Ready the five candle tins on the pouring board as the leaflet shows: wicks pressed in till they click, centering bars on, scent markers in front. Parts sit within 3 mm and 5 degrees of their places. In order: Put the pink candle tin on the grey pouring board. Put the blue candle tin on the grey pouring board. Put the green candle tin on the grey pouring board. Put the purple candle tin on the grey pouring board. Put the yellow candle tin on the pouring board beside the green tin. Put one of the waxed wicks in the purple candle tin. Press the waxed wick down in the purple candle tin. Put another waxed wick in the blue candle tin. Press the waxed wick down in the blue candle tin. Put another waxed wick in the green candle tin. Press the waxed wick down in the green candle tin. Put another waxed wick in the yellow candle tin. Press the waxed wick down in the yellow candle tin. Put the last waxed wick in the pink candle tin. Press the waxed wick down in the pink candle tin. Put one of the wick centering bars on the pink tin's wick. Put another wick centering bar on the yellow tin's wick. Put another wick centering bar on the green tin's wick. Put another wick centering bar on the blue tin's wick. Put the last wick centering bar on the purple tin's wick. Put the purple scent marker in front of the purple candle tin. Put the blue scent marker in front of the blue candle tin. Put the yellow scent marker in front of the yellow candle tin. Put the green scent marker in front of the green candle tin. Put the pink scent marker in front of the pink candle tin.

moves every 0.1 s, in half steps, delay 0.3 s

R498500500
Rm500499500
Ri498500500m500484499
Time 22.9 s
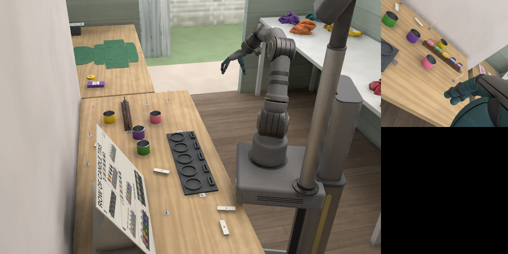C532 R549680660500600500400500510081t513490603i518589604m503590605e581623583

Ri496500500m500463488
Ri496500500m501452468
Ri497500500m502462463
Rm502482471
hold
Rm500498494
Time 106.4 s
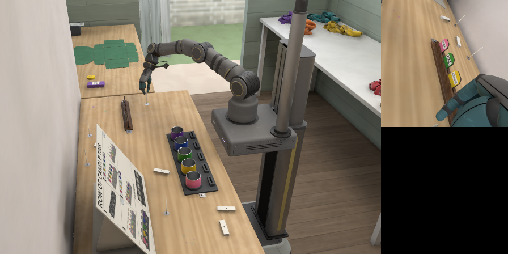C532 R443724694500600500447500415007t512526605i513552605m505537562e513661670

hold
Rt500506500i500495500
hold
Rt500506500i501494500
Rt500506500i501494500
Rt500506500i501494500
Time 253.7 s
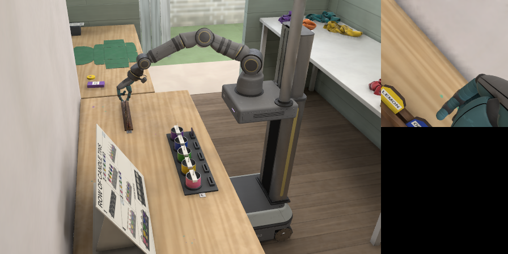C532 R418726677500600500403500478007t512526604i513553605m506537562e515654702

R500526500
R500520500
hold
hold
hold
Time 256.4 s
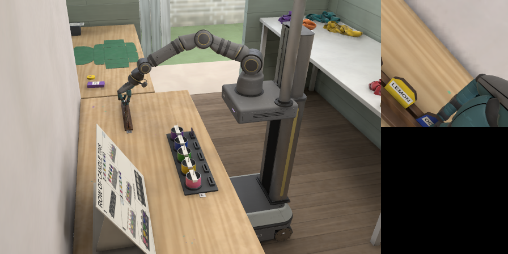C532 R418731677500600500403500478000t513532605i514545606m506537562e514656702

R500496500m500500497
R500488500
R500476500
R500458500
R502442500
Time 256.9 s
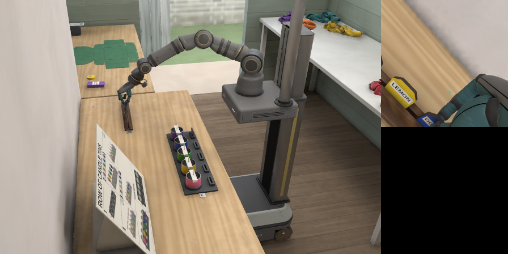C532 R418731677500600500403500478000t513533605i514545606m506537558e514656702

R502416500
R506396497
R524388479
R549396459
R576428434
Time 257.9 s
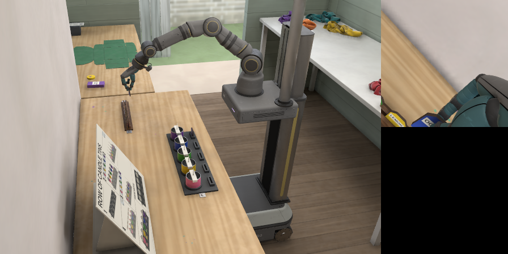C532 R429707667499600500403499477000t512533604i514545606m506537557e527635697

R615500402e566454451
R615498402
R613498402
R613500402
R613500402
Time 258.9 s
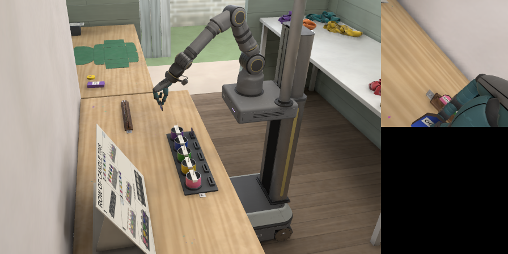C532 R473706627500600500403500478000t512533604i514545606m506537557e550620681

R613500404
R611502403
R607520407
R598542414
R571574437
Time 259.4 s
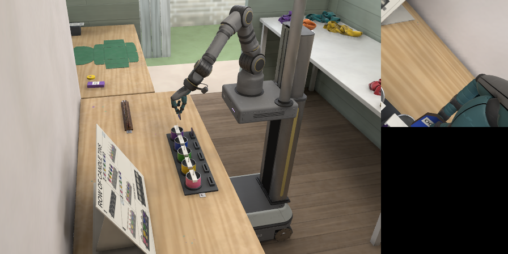C532 R494706609500600500403500478000t513532604i514545606m506537556e556620675

R544600463
R520604484e474538447
R509592495
R502562500
hold
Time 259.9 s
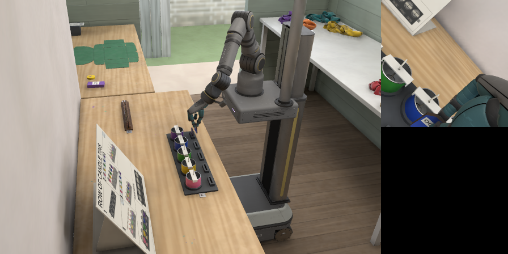C532 R507717597500600500403500478000t513532604i514545606m506537556e554625664

hold
hold
R500500502
hold
R500500502500502502500
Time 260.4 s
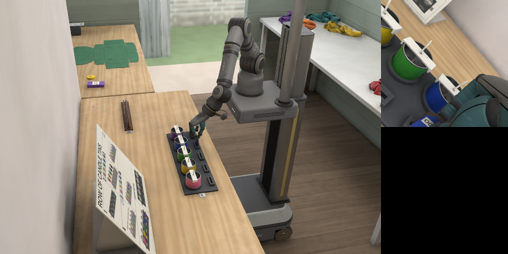C532 R508727597500600500403500478000t513532604i514545606m506537556e552628661

R500500504495508512500
R500502504492512521500
R500506504490512521500
R500512502
R500518502
R498524502
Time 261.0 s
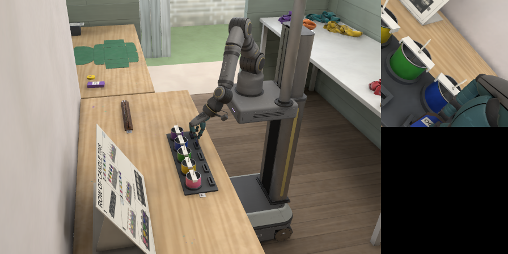C532 R508728597493600497402492482000t513532604i514545606m506537556e554628659

hold
hold
hold
hold
hold
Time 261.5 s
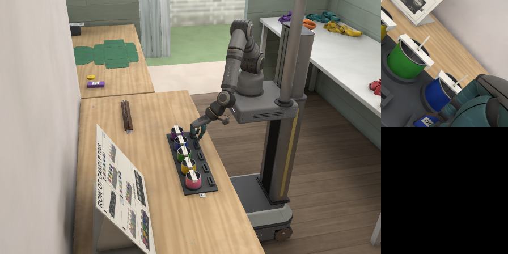C532 R507731597490599495402489484000t513532604i514545606m506537556e554630657

R500500502
Rt501505499i501495499
Rt500502500i500498500
Rt500499500i500501500
hold
R498500502t500498500i500502500
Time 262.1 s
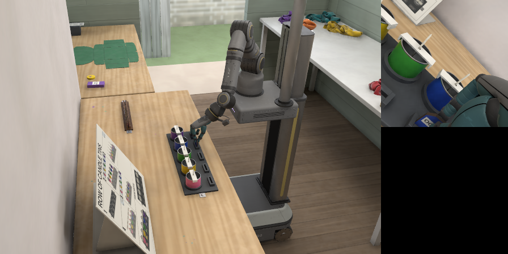C532 R508731597490599495402489484000t513532605i514545606m506537556e554630657

Rt500497500i499502500
Rt500494500i499507500m500500501
Rm500500503
Rt500497500m500500504
Rm500500504
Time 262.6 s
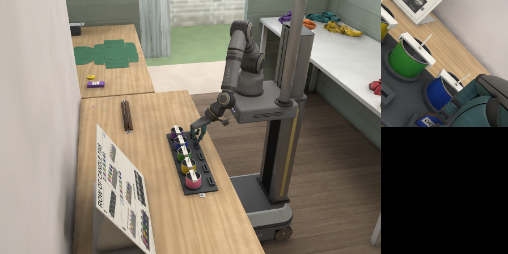C532 R508732597490599495402489484001t512529605i513548606m506537556e554630657

Rm500499503
Rm499500502
Ri500500499m499500502
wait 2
R500498502
R502498502
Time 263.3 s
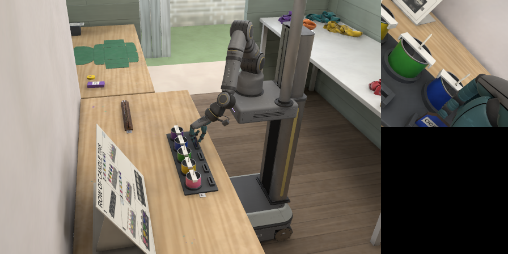C532 R507732597490599495402489484007t512525605i513553605m505536563e554630657

R504500502
R504498502
R504484502
R502464502
R498432504
R491408509
R467400527
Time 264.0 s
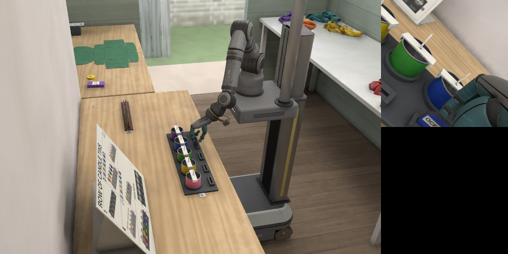C532 R508730597490599495402489484007t512525605i513553605m505536563e554629657

R439410548502498498500
R410436569502498496500
R390464583502498496500
R380484590502498496500
R375494595502498496500
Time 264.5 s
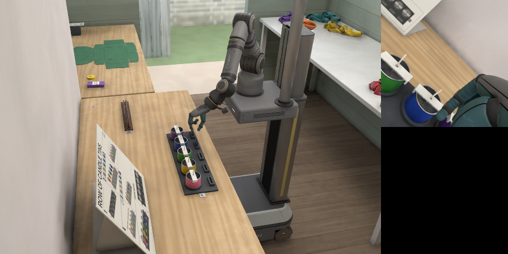C532 R503715601490599496402489484007t512525605i513553605m505536563e557622668

R375496595502498496500
R373498597500498496500
R373498597500498496500
R373500597500498496500
R373498597500496496500
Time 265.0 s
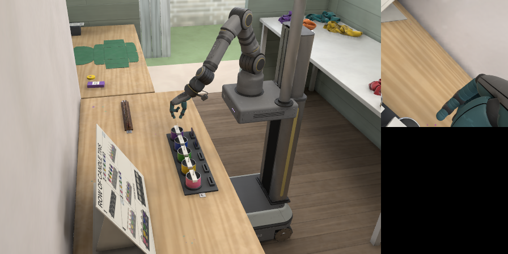C532 R482712617493600497402493482007t512525605i513553605m505536563e551622674

R373498597502496496500
R373498597
R375498597502498496500
R375498597
R375498595500496496500
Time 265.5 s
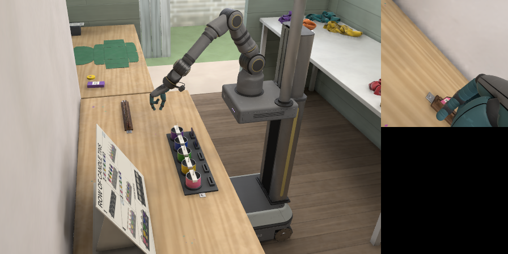C532 R456712637496600498402496480007t512525605i513553605m505536563e539626681

R375500597500496496500
R377506593
R390532587502498498500
R410560571
R441578548
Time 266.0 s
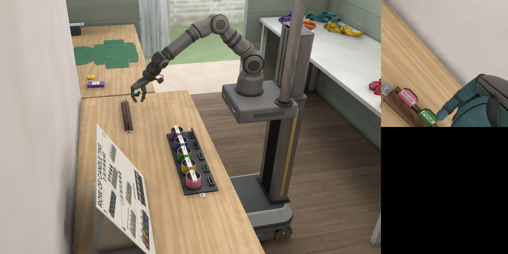C532 R435712653499600500402499478007t512525605i513553605m505536563e525637693

R467578527500500500500
R487558513
hold
hold
hold
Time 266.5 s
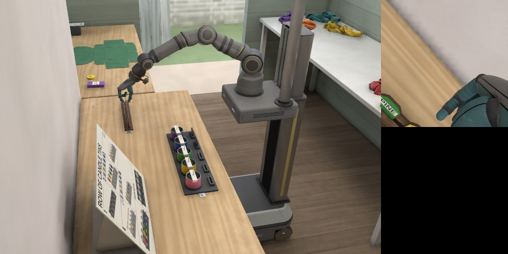C532 R421723664500600500403500478007t512525605i513553605m505537563e516651696

hold
hold
R502506500t500499499i500501500
R502514498
R502522498t500499500
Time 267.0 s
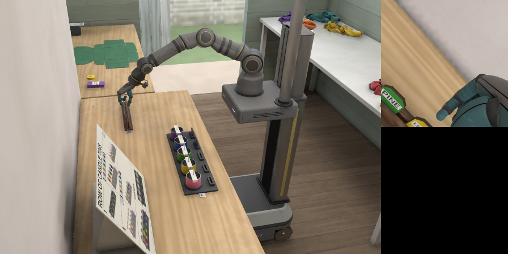C532 R421726664500600500403500478007t512525605i513553605m505537563e515652696

R502528498
R502526500
R500520500
R500512500
hold
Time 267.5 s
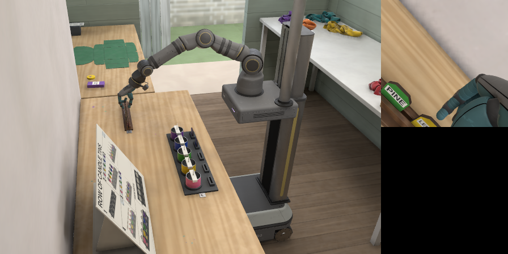C532 R421730664500600500402500478008t512524605i513553605m505537563e515653695

hold
hold
hold
Rt500506500i500496500
hold
Rt500506500
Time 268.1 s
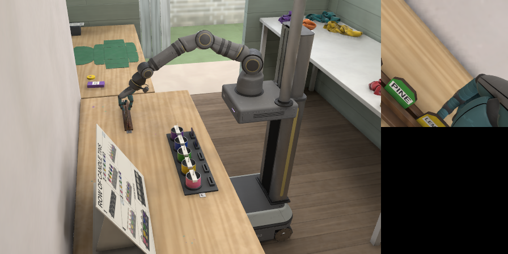C532 R421731664500600500403500478008t512524605i513553605m505537563e514654695

Rt500506499i500496500
Rt500505500i500496501
Rt500505500i500496500
Rt500504500i501494499
Rt501502499i501495498
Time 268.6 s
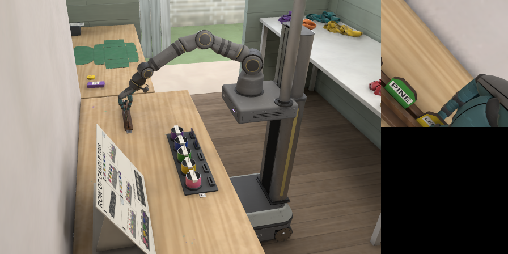C532 R421731664500600500403500478000t513532604i513548606m505536563e514654695

Rt501505498i501493498m500500498
Rm500500497
Rt500507497
Rt500507498m500500497
R500492502
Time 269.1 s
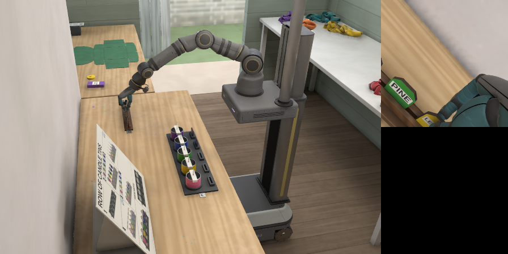C532 R421731664500600500403500478000t513533605i514546606m505537561e514654695

R500482502e503496508
R500464502t501506498i501493498m501500497e507488511
R500446500
R502420498
R504394496
R518384480
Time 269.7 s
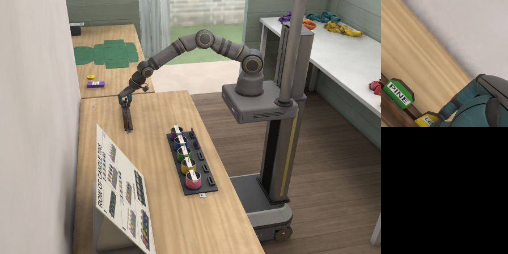C532 R421728664500600500402500478000t513534605i513546606m506537556e515653696

R543394452
R571422423
R591454401
R602478392
R605492387
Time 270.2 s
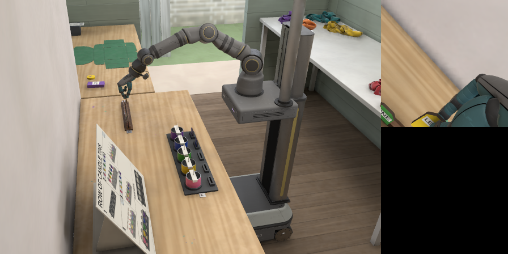C532 R424710660500600500403500478000t513533605i514546606m506537556e521642695

R607498387
R607498385e550462449
R609500385
R607498383
R607500383
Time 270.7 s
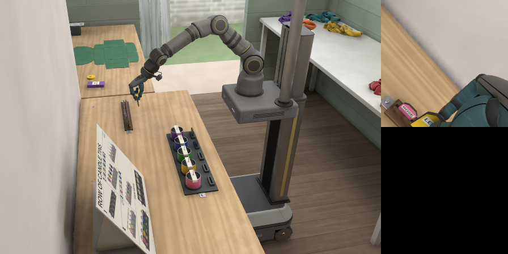C532 R443706639500600500403500478000t513534605i514546606m506537556e532631685

R607500383
R609500385
R609498385
R607498383
R607498383
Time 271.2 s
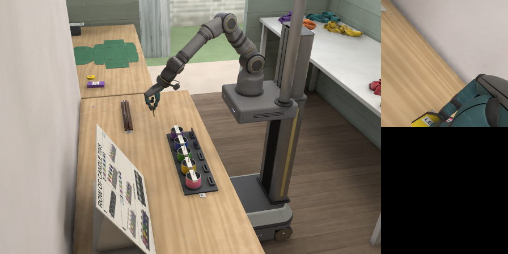C532 R463707617500600500402500478000t513534605i514546606m506537556e540628675

R607500383
R607500383
R609500385e517528439
R607500385
R607500385
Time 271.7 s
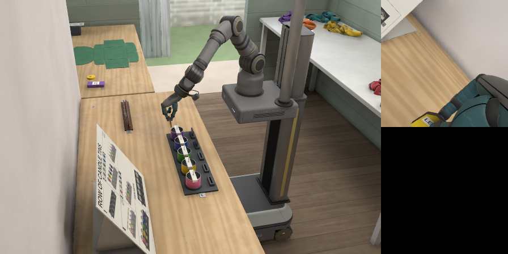C532 R485706592500600500402500478000t513534605i514546606m506537556e545629665

R607500385
R607506387
R604520391
R587550407
R561586434
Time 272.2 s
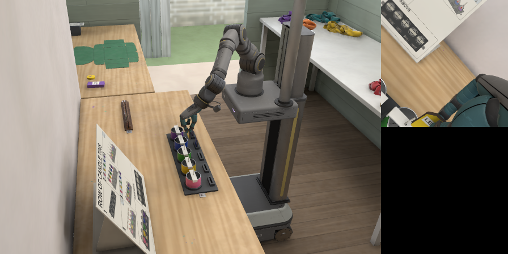C532 R505707570500600500402500478000t513534605i514546606m506537556e549637652

R534606463
R516606484
R507582495
R502550500
R500524502
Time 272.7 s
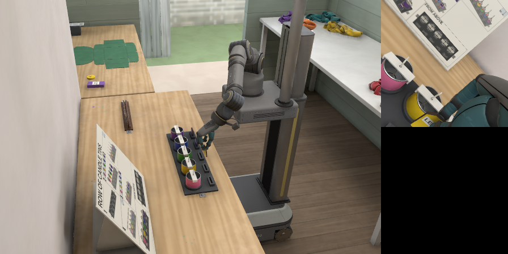C532 R516719557500600500402500478000t513534605i514546606m506537556e553650640

hold
hold
hold
hold
hold
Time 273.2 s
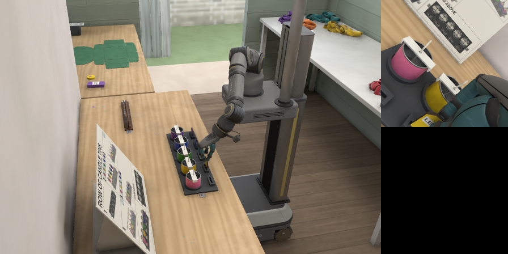C532 R517727557500600500403500478000t513534605i514546606m506537556e553653638

hold
R498498504
hold
hold
R498498502
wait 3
R502500502497506512500
R504502500494512521500
R504506500494512521500
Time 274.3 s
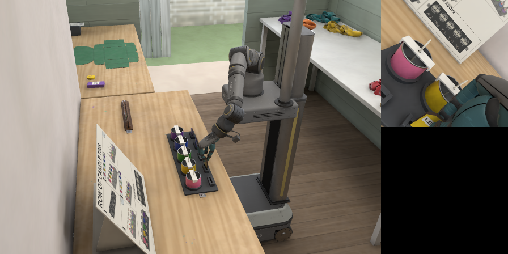C532 R517727557500600500403500478000t513534605i514546606m506537556e553653639

R504512500
R500518502
R498522502
R500518502500500502500
hold
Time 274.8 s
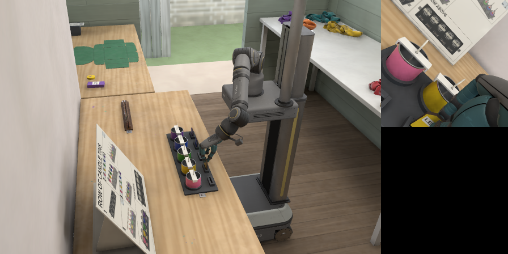C532 R517729557490599498402490483000t513534605i514546606m506537556e556654637

hold
hold
hold
Rt501505499i501496499
Rt500502500i500498500
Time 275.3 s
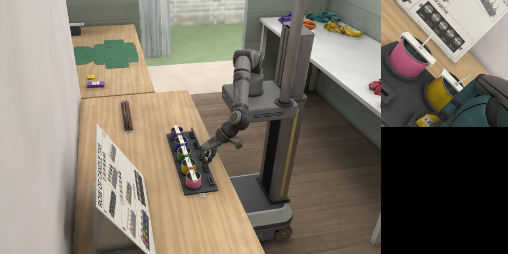C532 R517731557489599498402489483000t513534605i514546606m506537556e557655636

Rt500499500i500501500
Rt500498500
Rt500498500i500502500
Rt500497500i500502500
Rt500495500i499506500m500500501
Ri499505499m500500504
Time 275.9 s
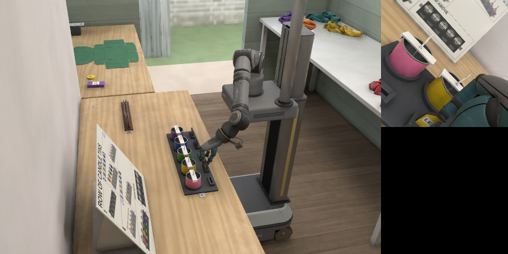C532 R517731557489599498402489483000t512532605i513547606m506537556e557655636

hold
Rt500498500m499500504
hold
Rm499500502
Rm500500502
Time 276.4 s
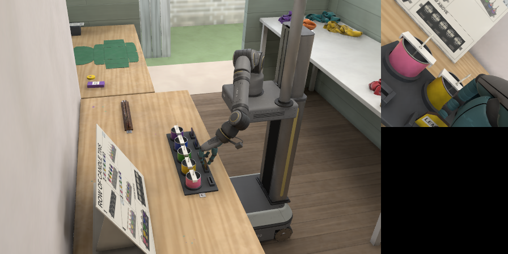C532 R517731557489599498402489483006t512527605i513553605m505537560e557655636

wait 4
R502500502
R502496502
R502484502
R500464502
R498434504e494470515
R493408507e491456525
R471400529
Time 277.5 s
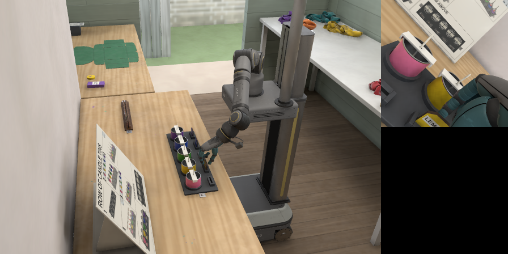C532 R517731557489599498402489483006t512526605i513553605m505536562e557654637

R446408554500500498500
R419436580500498498500
R403462596500498496500
R394484605502498496500
R392494609
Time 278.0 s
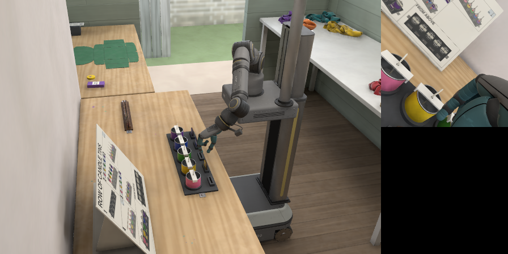C532 R511714563490599497402489483006t512526605i513553605m505536562e554643644

R389498611502498496500
R389498611
R387498611501498494500
R387498611
R387500613500498496500
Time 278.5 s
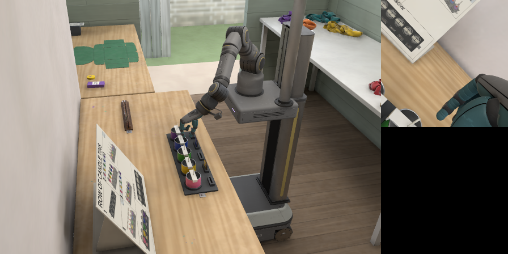C532 R492712582492600498402492482006t512526605i513553605m505536562e548633656

R389498613500498496500
R389498613502498496500
R389498611
R389498611502498496500
R389500611e450516557
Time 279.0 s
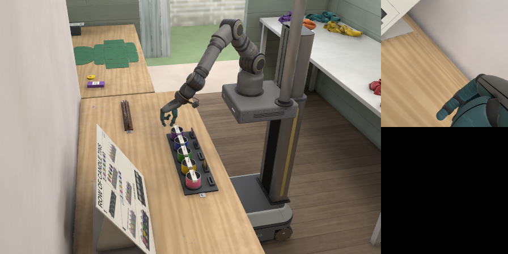C532 R471712603495600498402495480006t512526605i513553605m505536562e541630667

R387498611500498496500
R387498611
R387498611500498496500
R389500611
R389500611500498496500
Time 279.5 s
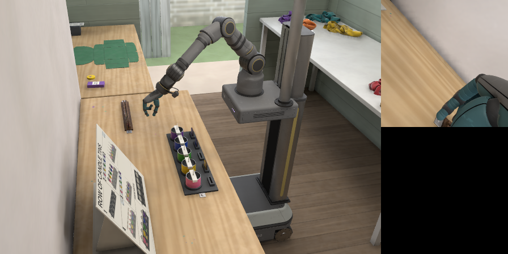C532 R453712621497600500402497479006t512526605i513553605m505536562e532633677

R392506609
R403532598
R421560582
R448578555500500500500
R472576531
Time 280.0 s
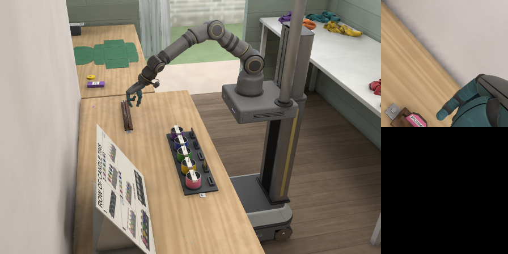C532 R430713644500600500402500478006t512526605i513553605m505536562e521642687

R489556513
hold
hold
hold
hold
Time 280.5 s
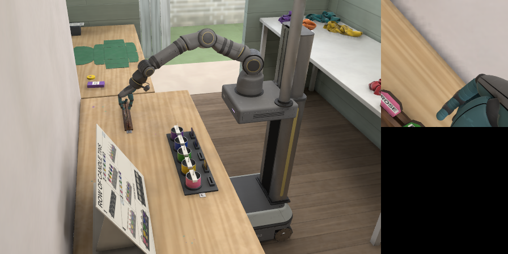C532 R424725650500600500402500478006t512526605i513553605m505536562e516651689

R500500502
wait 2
R502506502t500498500i500501500
R502514500
R502524500
R502528500
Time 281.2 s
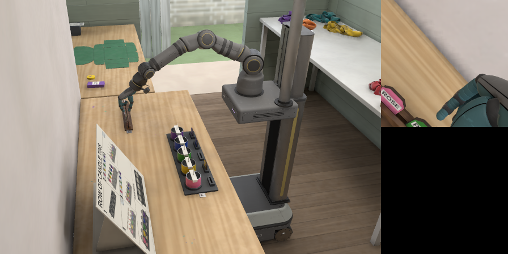C532 R424726650500600500402500478007t512526605i513554605m505536562e516651689

R500526500
R500520500
R500514500
hold
hold
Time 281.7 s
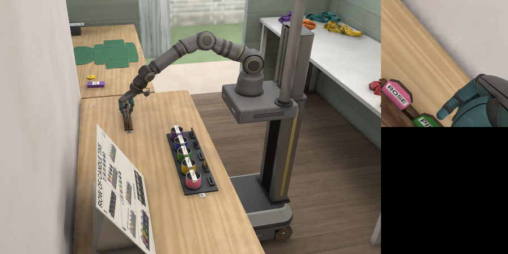C532 R424731650500600500402500478009t512524605i513554605m505537562e515653688

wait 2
R500498502
Rt500505500i500497500
Rt500507500i500495500
hold
Rt501506500i501495500
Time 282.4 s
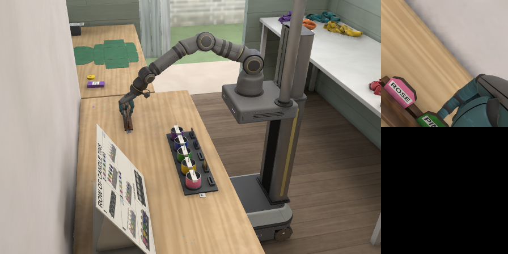C532 R424731650500600500402500478008t512525605i513554605m505537562e515654688

Rt501506500i501495500
Rt500506500i500495500
Ri501495500
Rt500505498i500496498
R500498500t501506497i501494497m500500497
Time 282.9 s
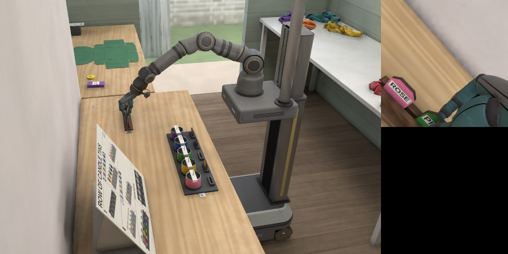C532 R424731650500600500402500478000t513533605i514547606m505537562e515654688

R500488500
R500476500t501509498i502491498
R500456502m500500497
R502438502
R502412500
